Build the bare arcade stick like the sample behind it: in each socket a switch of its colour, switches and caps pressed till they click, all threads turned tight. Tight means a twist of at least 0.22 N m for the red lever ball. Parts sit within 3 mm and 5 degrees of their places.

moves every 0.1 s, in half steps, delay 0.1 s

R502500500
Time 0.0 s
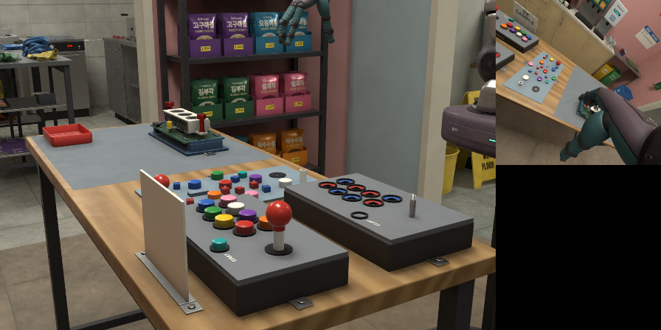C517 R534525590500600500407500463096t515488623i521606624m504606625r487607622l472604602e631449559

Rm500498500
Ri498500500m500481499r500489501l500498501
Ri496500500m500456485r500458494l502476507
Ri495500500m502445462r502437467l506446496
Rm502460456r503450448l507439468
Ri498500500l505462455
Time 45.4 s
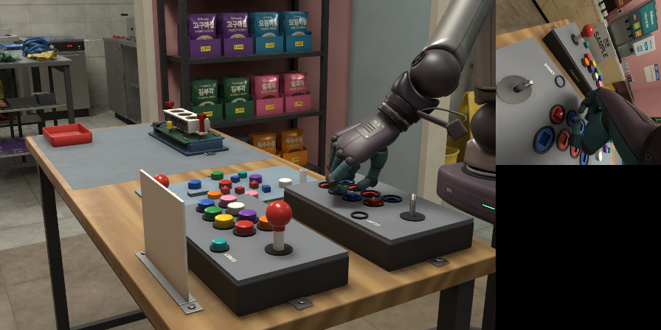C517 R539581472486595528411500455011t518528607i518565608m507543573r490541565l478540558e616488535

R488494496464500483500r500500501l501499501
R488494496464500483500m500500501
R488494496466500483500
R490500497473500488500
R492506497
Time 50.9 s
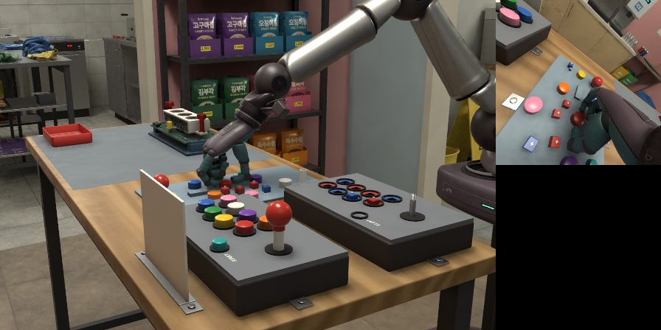C517 R485595521500600500407500464018t517522607i517568608m507543574r490540566l479539560e584502560

hold
Rt500504500
Rt500500499i500498499
R502496500i500499500
R502488500t500501499i500497499m500500499r500500499l500501499
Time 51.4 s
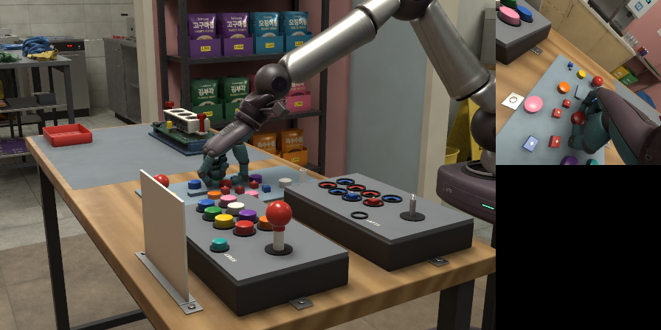C517 R485595521500600500407500464014t517526606i517566607m507543574r490540566l479539560e584502560

R509476493t501505499i501495499m500500497r500500497l500500497
R525460479i501495498l501500497
R548452459t500506498i501494498m500500497r500500497l501500497
R572450438t500504499i501496499m500500497r500500497l501501497
R588456424t500503499i500497499m500500497
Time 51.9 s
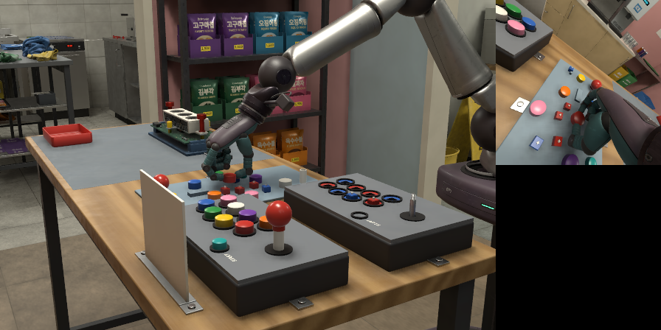C517 R489589517500600500407500464012t517527606i518565607m507543571r490540562l479539556e590497557

R595462417t500501500i500497499m500500497r500501497l500501498
R599464413i500498499r500501499
R599466413t499500499m500501500r500501500l500500501
R601470414m500500502r500500502
R602476412i500498500m500500503r500500502l500499502
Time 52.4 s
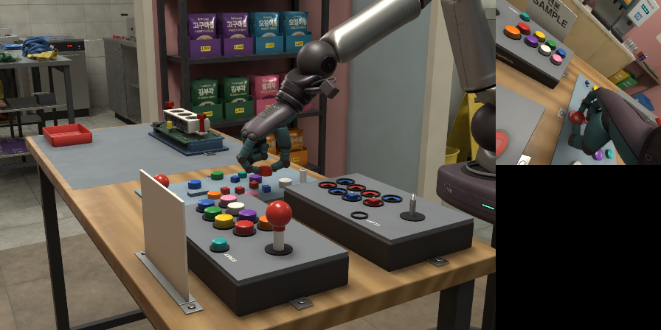C517 R509581499499600500407500464012t517527606i517565608m507544568r490541560l479540554e606489548

R602482412r500499502l500500502
R602486412t500499500m500500502r500500502l500500502
R602488412
R602492412m500500502r500500502l500500501
R599496415i500499499
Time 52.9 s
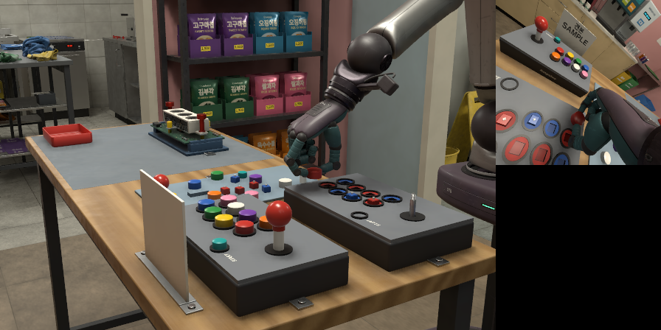C517 R529578481499600500407500464013t517526606i517565608m507544571r490541563l478540557e617486543

R590500424l501499501
R576508436
R560514450498500498500
R541514466t500501500e495502491
Re492502497
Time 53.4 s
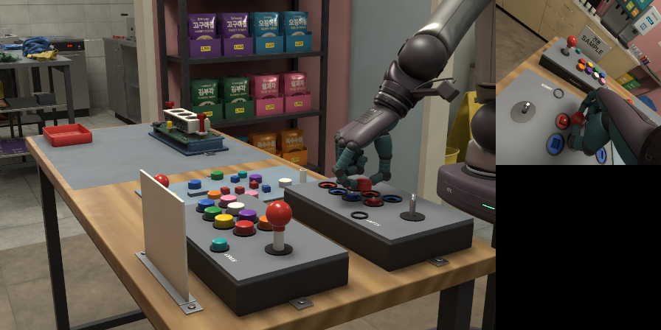C517 R546579466500600500407500464013t517526606i517565608m507544572r490540564l479539558e620486540

Rr500500499
R504500501m500500499
hold
hold
Rm500500501
Rr500500501
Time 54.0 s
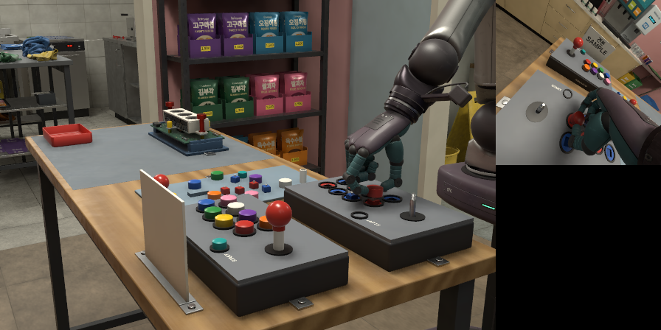C517 R548580464500600500407500464013t517526607i517565608m507544572r491540565l479539558e619486540

hold
hold
hold
hold
R499498504
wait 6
R501506504
R501512504
R502518502
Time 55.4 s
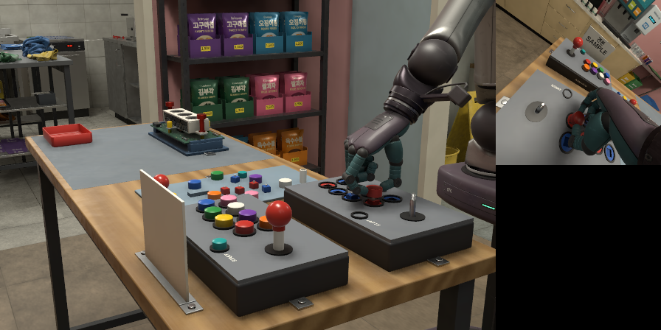C517 R547581465500600500407500464013t517526607i517565608m507544572r491540565l479539558e619486539

R502518502
R502514502
hold
hold
hold
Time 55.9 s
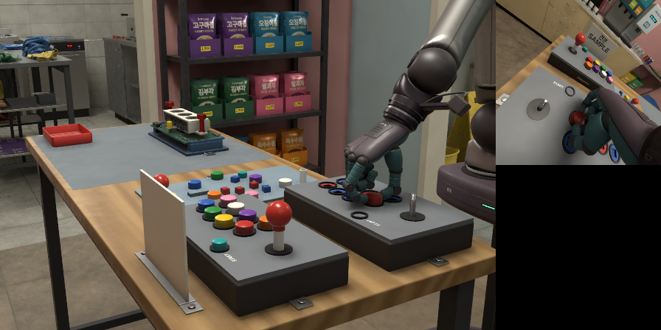C517 R548584465500600500407500464013t517526606i517565608m507544572r491540565l479539558e618487538

Ri500499500
hold
Rt500499500i500501500
Rt500496501i500503500
Rt499494500i499505500
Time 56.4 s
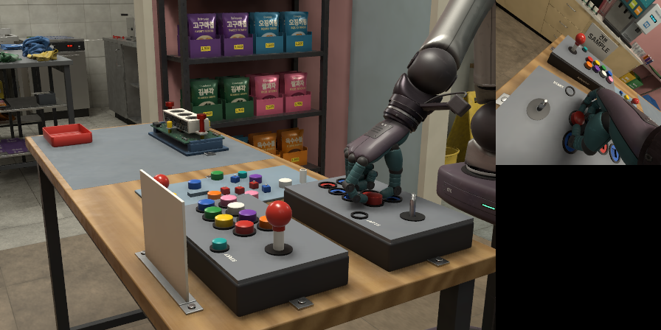C517 R548584465501600500407500464015t517525607i517567608m507544572r491540565l479539558e618487538

Rt499496500
R500498502500500502500t500499500i500504500m500500501r500500501l500500501
hold
hold
Rm500500501
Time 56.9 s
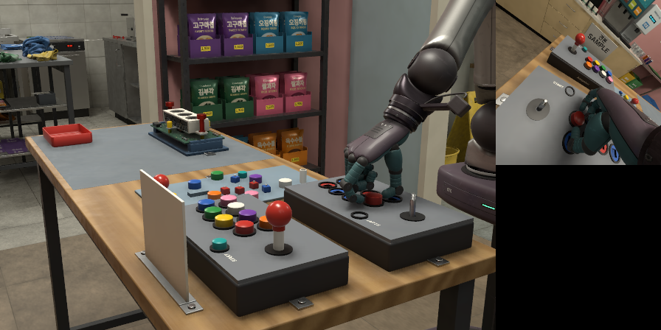C517 R547584465500600500407500464021t516522607i517572608m507544573r491540565l479539559e618487538

R502494502
R500480502
R494468499
R479468493
R467480489
R467494489
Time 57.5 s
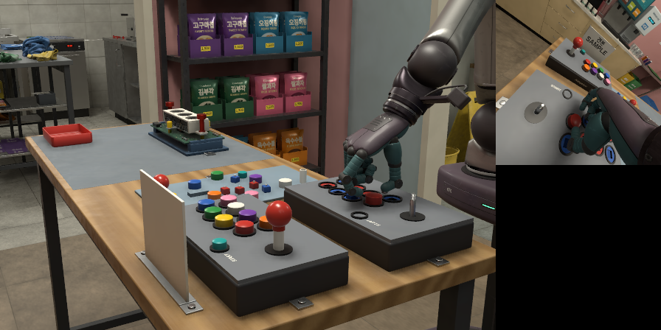C517 R546580464500600500407500464021t517522607i517572608m507544574r491540565l479539559e618487539

R479506493
R492518499
R498526500
R502534502
R502540502
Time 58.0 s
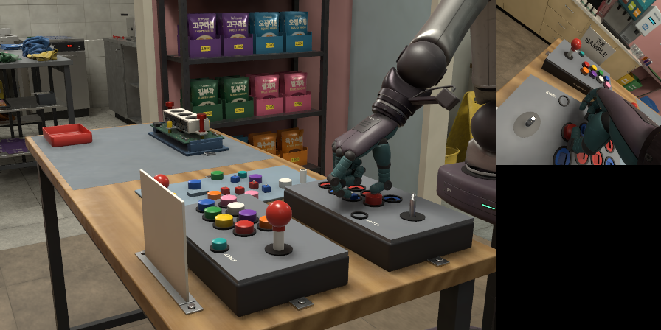C517 R542581462500600500407499464021t516522605i517572608m507544574r491540565l479539559e615488536

R501538504
hold
Rt502498503
Rt503497504
Rt503496504
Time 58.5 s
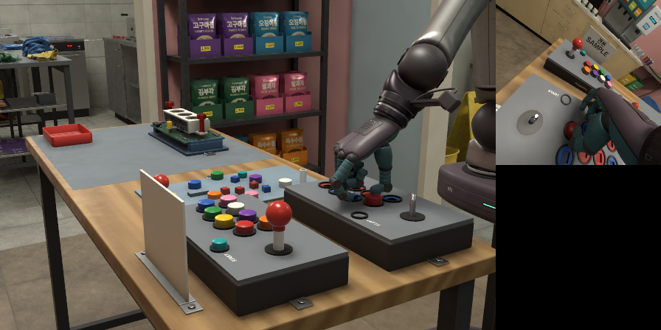C517 R543582462500600499407500464019t515524603i517572608m507544574r491540565l479539559e614488536

Rt503495505
R493518505t502489506i499505500
R487490508502502502500t502487506
R465474519506504503500t501486505
R434474537507504505500t500488503
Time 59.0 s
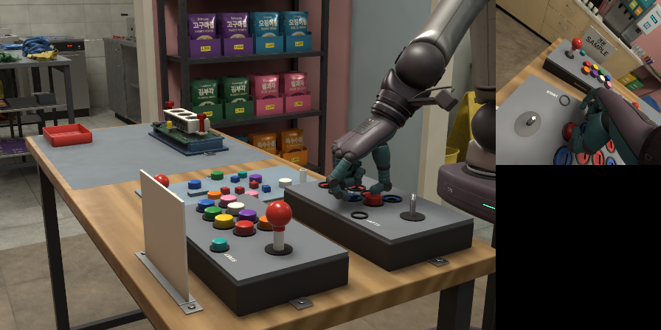C517 R541581462501600500407501464027t518518607i516577608m507544574r491540565l479539559e614488537

R404478551509504505500t499494501
R386490558511504506500t499504498
R380498559511504506500t499507498
R380504559511506506500t499506498
R380506559511506506500
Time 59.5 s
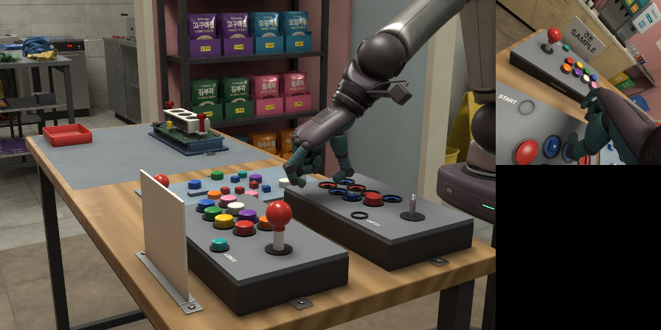C517 R521578473498600508406501467031t516515608i516577608m507544574r491540565l479539559e605491536

R380508559511506506500
R378512559514504504500e426538497
R378516561514504504500
R380520559511504506500
R380522559511506506500
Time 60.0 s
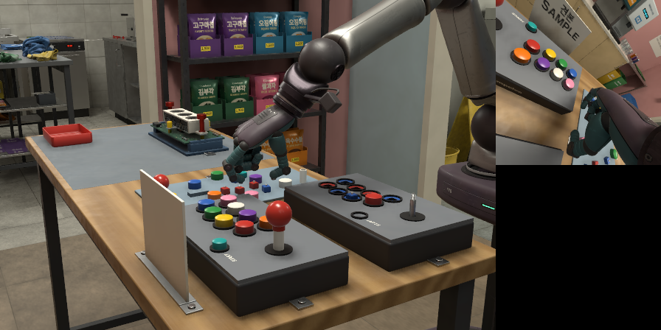C517 R495581485496598517404501471029t516516607i516577608m507544574r491540565l479539559e590499535

R383522558511506506500
R383524558513506506500
R389526555513504506500
R398526552513504506500
R413526544511504506500
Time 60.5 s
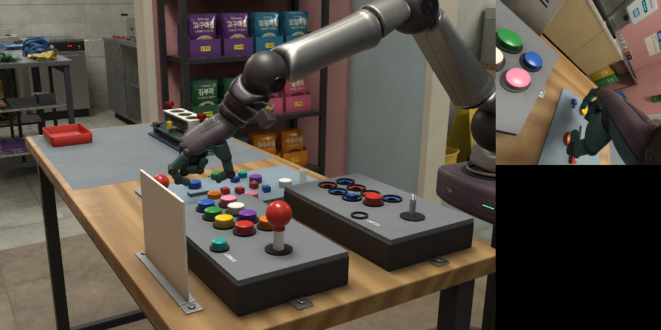C517 R471586497494596526403501474029t516516607i516577608m507544574r491540565l479539559e575512533

R430524534512506504500
R452520523510504503500
hold
R491504507504500503500
hold
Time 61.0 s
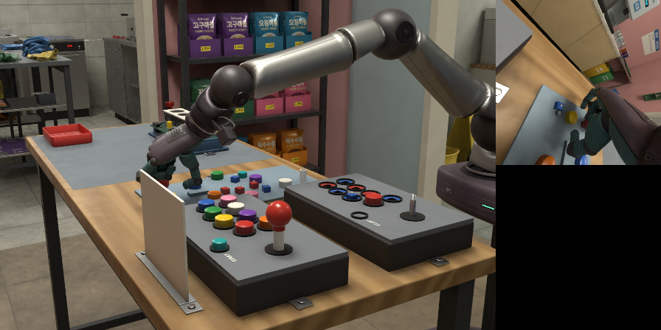C517 R459590503493594533403501477029t516516607i516577608m507544574r491540565l479539559e568520531

hold
hold
hold
R502498500
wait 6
R500512502t501511500i501489500
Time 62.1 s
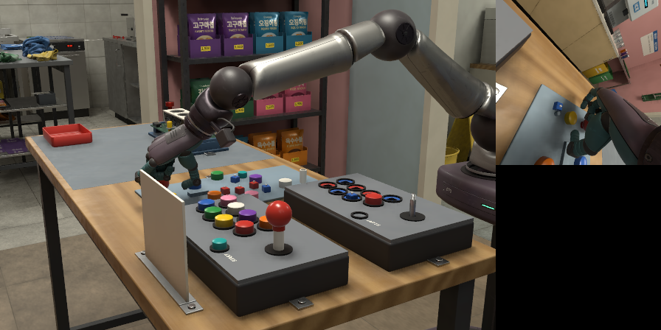C517 R459590503492594533403500477029t516516607i516577608m507544574r491540565l479539559e568520531

R500522500t500502499i500497499
R500528500t500502499i500496499
R502520500t501501500i501496500
R502512502t501502500i501495500
Rt501502500
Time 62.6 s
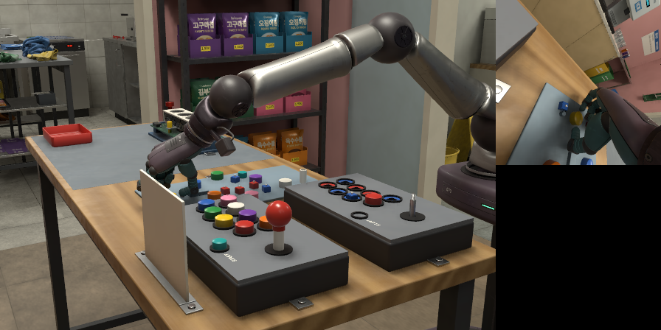C517 R459594503492594533403500477018t517522607i517568608m507544574r491540565l479539559e567521530

Rt500504500i500498500
Rt500504500
Ri499500500
Rt500501499i500497499
R502494502t500503498i501495498m500500497r499500498l500501498
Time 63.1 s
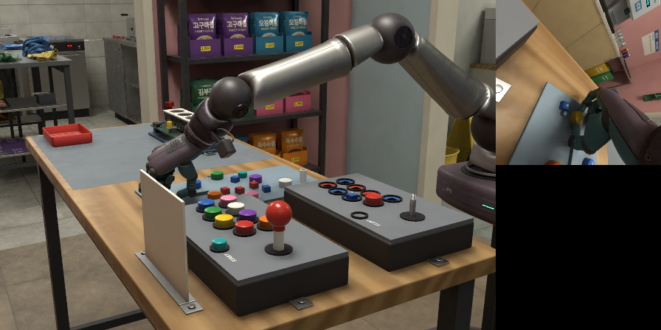C517 R459595503492594533403500477014t517526607i517566608m507544574r491540565l479539559e567521530

R502488502t500504498i501493498r499500497l501500497
R512476498i501495498m500500497l501500497
R534462491t501504499i501495499m500500497r500500497l501500497
R564456479t500502499i500496499m500500497r500500497
R592456467t500501500i500497500m500500497l500500498e563430497
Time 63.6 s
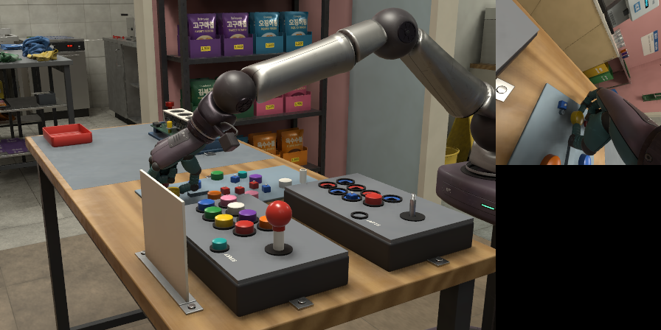C517 R463590501492594533403500477012t518528606i518565608m507544569r490540561l479539555e571517530

R613462458t499500500i500497499m500500497r500501498l500501499e576426493
R624468455i500498499m500500499r500501500l500501500e582428492
R628472454t499499500m500500501r500501501l500500501e584434490
R630474454m500500503r500500502l500500502e584442492
R630476456m500500503r500500502e581448496
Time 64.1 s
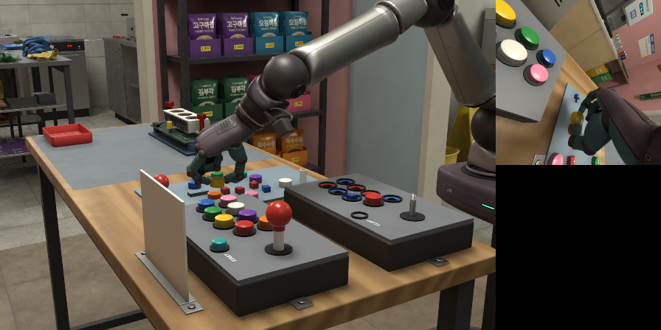C517 R487583492492594533403499477013t517526607i518565608m507544568r490541561l478540555e588502528

R630476454i500499500m500500503r500500502l501500502
R630478454t500500499r500500502
R630480454m500500502l500499502
R630484456r500500501
R628486456
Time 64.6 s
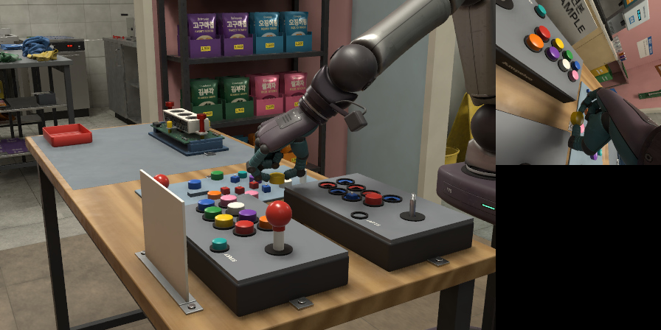C517 R514579482492594533403500477014t517526606i517565608m507543572r490541564l478539558e605493528

R623490457r500500501
R615494460
R598502468
R576510475
R551512483
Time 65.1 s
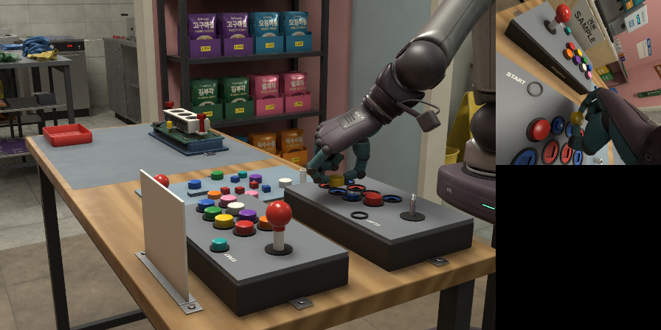C517 R536579474492594533403500477014t517526606i517565608m507543572r490541564l478539558e614489529

R527510492
hold
hold
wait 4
R502506502
R501514504
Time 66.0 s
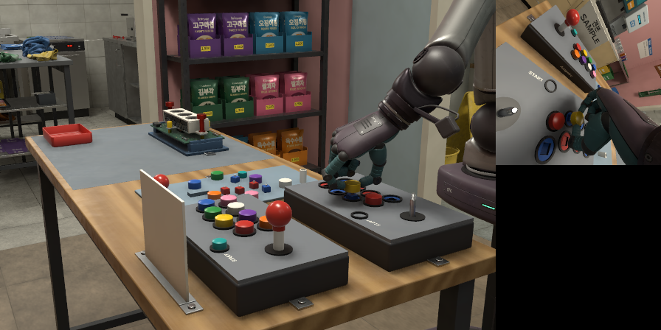C517 R539580472492594533403500477014t517526606i517565608m507543572r490541564l478539558e615489529

R501518504
R499518504
R500512502
hold
hold
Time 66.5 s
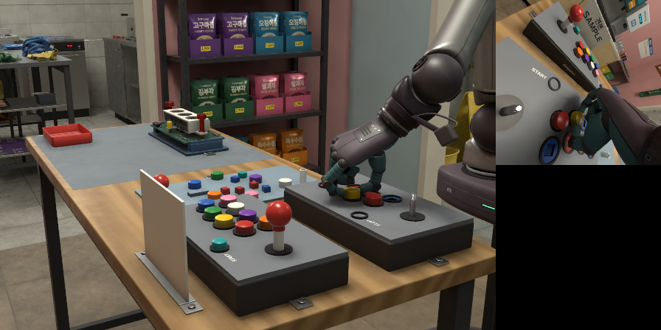C517 R539584472492594534403500477014t517526606i517565608m507543572r490541564l478539558e614490528

R502500502
Rr500500499
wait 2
Ri500500501r500500501
Rt500498500i500502500
Rt499495500i499505500
Rt499495500
Rt500498500
Ri499504500m500500501l500500501
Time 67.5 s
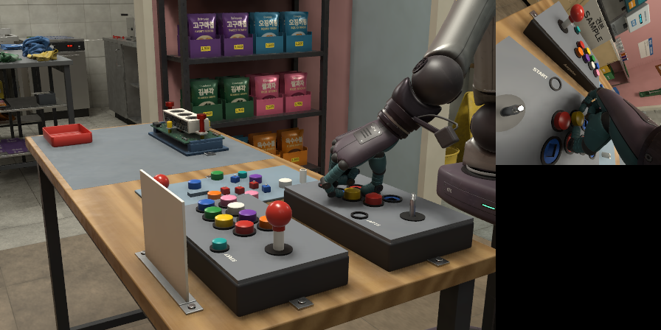C517 R540584472492594533403500477021t516521606i517569608m507544572r490541565l478539558e614490527

Ri500503500r500500501
Rm500500502
Rl501500501
R499488504492500499500
R497474506479500495500
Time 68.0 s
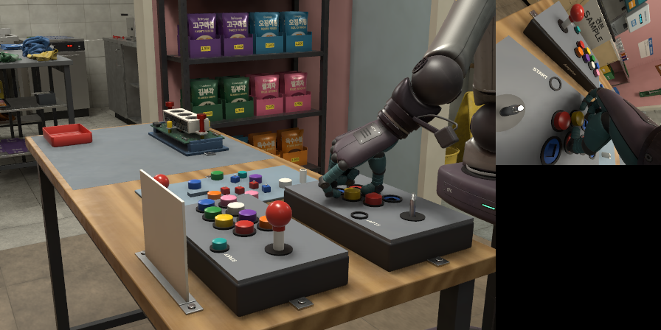C517 R539584472492594533403500477022t517521606i517572608m507543574r490541566l479539560e614490528

R491468505467500493500
R484474502461500490500
R478486497461500490500
R475492494463500491500
R479496495469500493500
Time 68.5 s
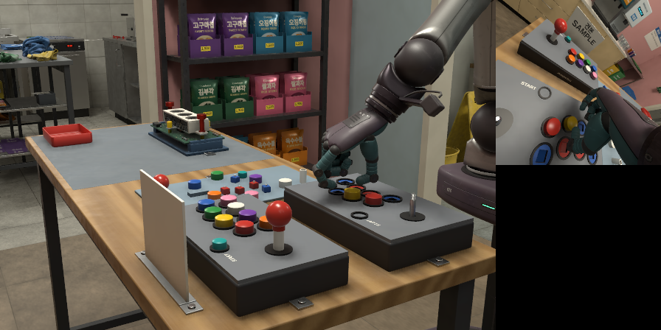C517 R536580471498600509403500477022t517521606i517572608m507543574r490541566l479539560e616488535

R484502496
R492512499
R498524500
R500530502
R502536502t500500501
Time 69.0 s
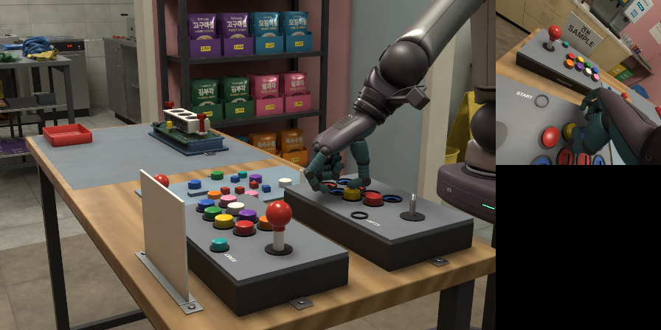C517 R534581470500600500403500477021t516522605i517572608m507543574r490541566l479539560e615488535

R501540504
hold
Rt502498503
hold
Rt503497504
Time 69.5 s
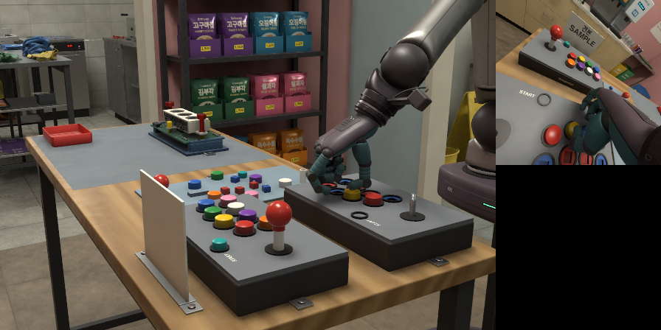C517 R535582470500600499403500476019t515524604i517572608m507543574r490541566l479539560e614488535

Rt503496505
R495532505t502497504i500499500
R491506507500504502500t501501503i500496499m500500499r500500499l500500499
R480480509499510504500t502504502i501493498m500500497r500500497l500500497
R451470517495522505500t501499503i499500500m499500500r500500501l500501500
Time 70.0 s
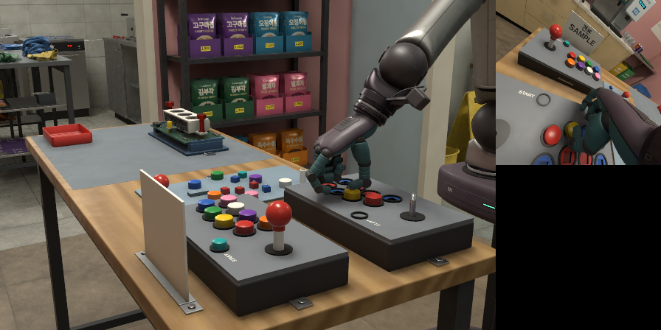C517 R534581470501600499402501478017t516524605i517568607m507544573r490541565l479539558e614488535

R422470525491532507500i500503501l500500501
R402480532487540508500m500500502r500500502
R394492537485544508500t500499500i500501500
R392500537485546508500
R392504535485546506500e446528470
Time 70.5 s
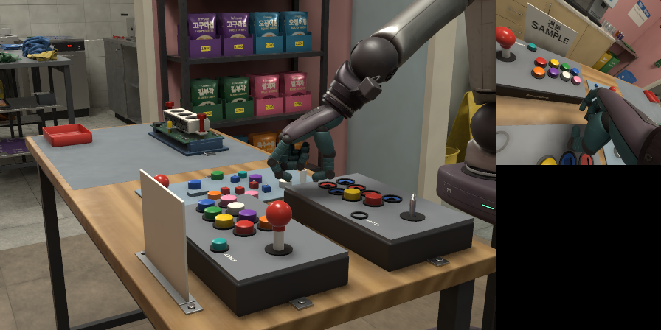C517 R515578475495600492400496505019t517523607i517571608m506543574r490541566l479539559e608491531

R392506535485546506500e442532469
R392506537487546506500e440536469
R394508537487546508500
R394510535487546508500
R394514535485546508500
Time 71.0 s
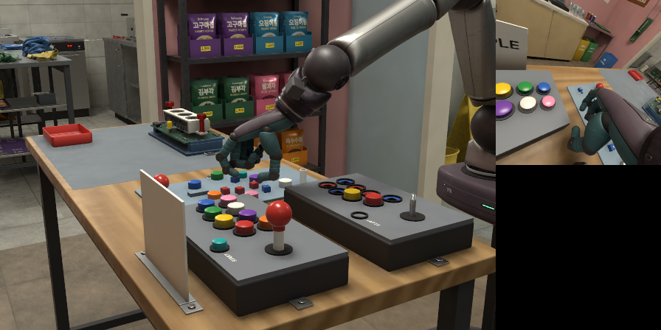C517 R492580482487598485408494538019t517523607i517571608m506543574r490541566l479539559e596498525

R394518533485546506500
R398526534485546506500
R407534531485546506500
R417536528485546508500
R428536524485546508500
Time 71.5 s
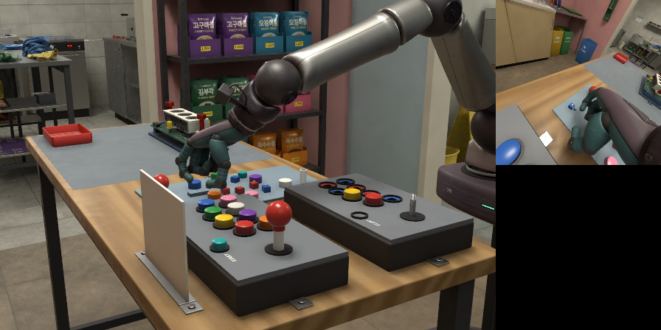C517 R471585488478595480425496566019t517523607i517571608m506543574r490541566l479539559e582511518

R443532520487546508500
R458528514487544506500
R475518508491532505500
R489510505
hold
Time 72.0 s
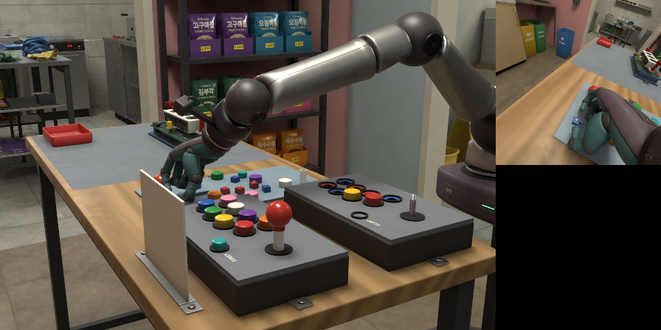C517 R462591491469593480446500584019t517523607i517571608m506543574r490541566l479539559e575522513

hold
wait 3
R500510502t501511500i501489500
R500522500t500502499i500498499m500500499r500500499
R500526500t500503500i500497500m499500500r500499500
R500520500t500503500i500499500
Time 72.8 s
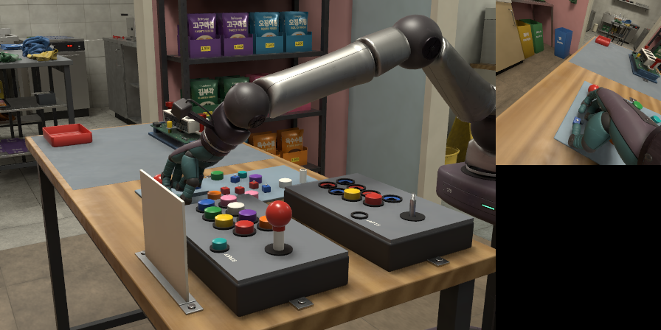C517 R462593491468593480446500584012t517528606i517566607m506543574r490541566l479539559e574523512

Rt500499499i501496499m500500499r500500499l500500499
Rt500501500i500496500m501500500r500501500l501500500
R502500502500502500500t500503500i500495500
Rt500503501m500500501r500500501l500500501
Rt500503500
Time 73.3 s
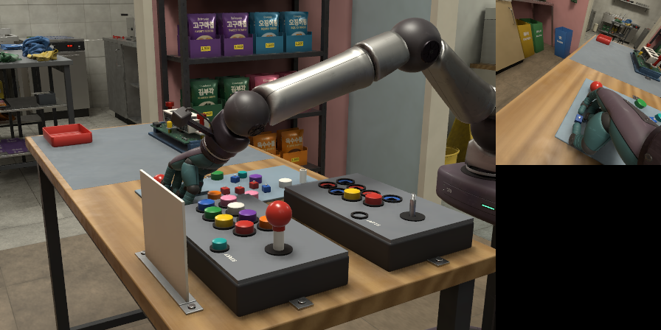C517 R462595491468593480446500584007t517531607i518561608m507543574r490541566l479539559e574524512

Rt500499499i500499500
R502494502t500502499
R502488502t501501499i501498499r500500499l500500499
R514476502t501502499i501497499m500500497r500500497l501500497
R538462503
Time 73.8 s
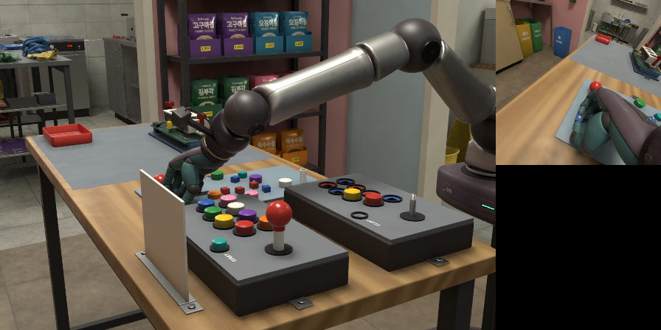C517 R462594491468593481447499585004t517533606i519560607m506543574r490540566l478539559e575523512

R570454504498502500500t500502499i500497499m500500497r500500497l501500497e553432512
R602452505m500500497r500500497l500500497
R626458506500504500500m500500497
R639464506t500502499i500497499m500500497r499501498l500501498
R643468507500504500500r499501498
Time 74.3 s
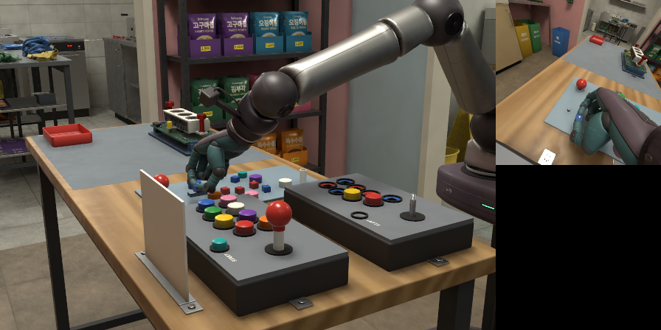C517 R479586491467592480448500585003t518533606i518559607m506543569r491540561l479539555e591506514

R644472509500504498500m500501499
R644474509500504498500t500501500i501498500r500501500
R646478509500504498500t499500500i500498500m500500501r500500501l500500501
R644482509m500500502r500500502l500500502
R646490507500504498500m500500503
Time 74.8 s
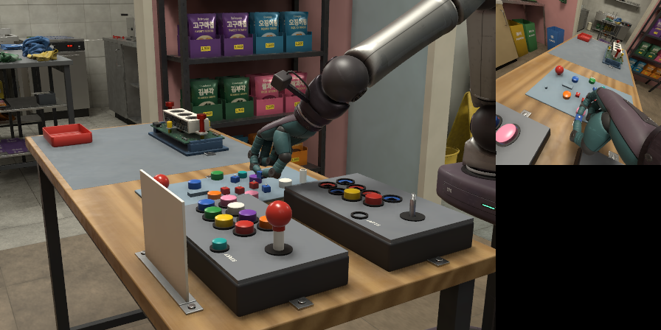C517 R509580492467592481450500587003t517533606i518559608m506544568r490541560l478540554e612493521

R641496506i500499499r500500502l501500502
R630504507500504498500t500499500m500500502
R610510506m500500502r500500502l501499502
R586518504500504500500
R558518504t500502499i500498499
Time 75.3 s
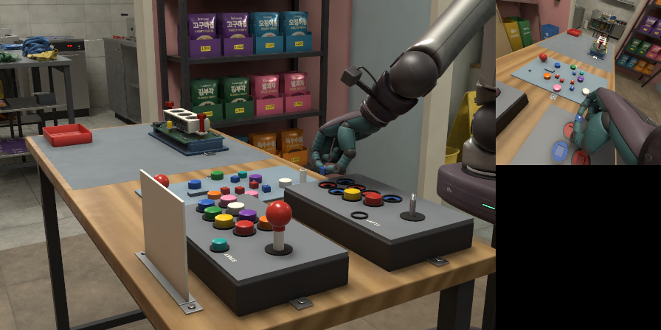C517 R535580493467593482452500588004t517532606i518559608m506544571r490541563l479539557e625487530

R532512503t501503499i501497499m500500499r500500499l500501499
Rm500500497r500500497l500501498
hold
Ri500498499m500500498l500500498
Rt500501499l500500499
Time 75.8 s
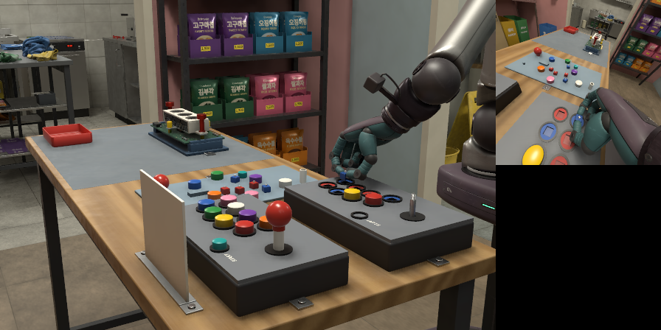C517 R541582493467593482453500588003t518533606i519558608m507544569r490541561l479540556e626487530

Rt500501500m500500501
Ri500499500r500500501l501500501
Rm500500502r500500502l501500502
Rt500500499m500500502
Rm500500502r500500502
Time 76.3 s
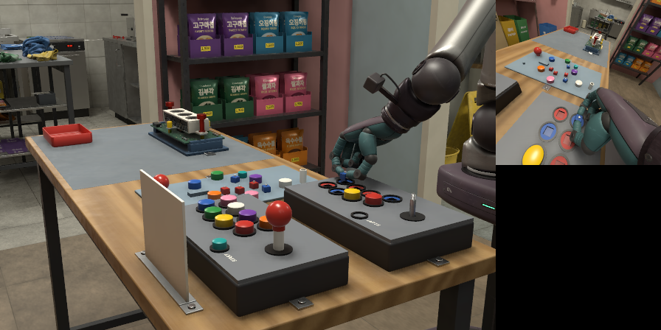C517 R541582493467593482453500588003t518533607i518559608m507544570r490541562l479540556e626487530

Rl500500501
Rm500500501
Rm500500501
Rr500500501l500499501
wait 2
R501500504500504502500m500500501
R501502506500508502500
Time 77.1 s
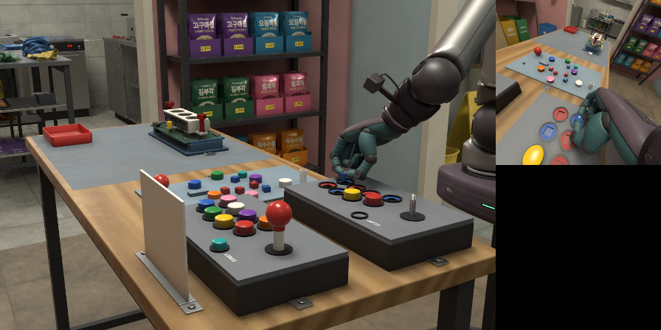C517 R541583493466593482453500588004t518533606i518559608m507543572r490541565l478539558e626487530

R501504504
R502506502
R502506502
R502506502
hold
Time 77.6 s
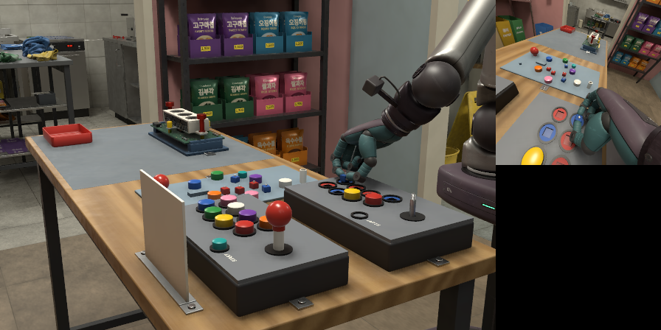C517 R541584493465592483456500590004t518533606i518559608m507543573r490541565l478539558e625487529

hold
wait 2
Ri500499500
Rt500499500i500501500
Rt500496501i500504500
Rt500495501
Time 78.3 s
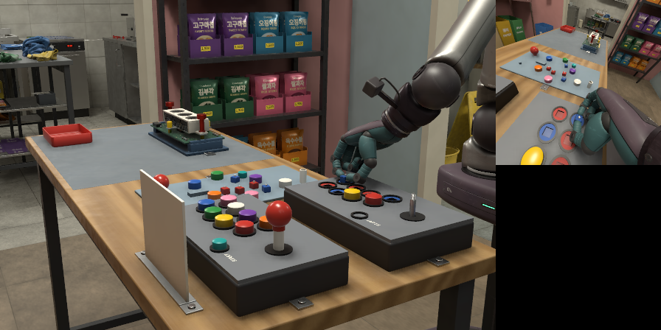C517 R541584493465592483456500590005t518532606i518560608m507543573r490541565l478539558e625487529

Rt500497500
Rt500500499
hold
Ri499501500
hold
R500496502
R499492504503500492500i500501500
R497486504506500485500i500502500
